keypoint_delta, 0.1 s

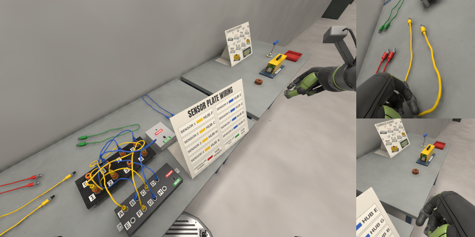R 357 276 367, -36 88 30, 64 0 77, 11, tips 18 29 107, 17 66 108, 7 44 74, -10 40 66, -21 39 59. L -691 614 -6, 0 100 -1, -48 0 -88, 0, tips 18 -36 106, 20 -52 107, 6 -44 66, -10 -42 58, -21 -40 52. Base. Head 0 48. Camera 619, 0 74 67, 100 0 0

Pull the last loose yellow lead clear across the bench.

R500500500497500497503500504t500500500i500500500m500500500r500500499l500500500 L500500500493500489506500512t500510502i497485501m500499507r500500504l500501504 B500500500 E500500
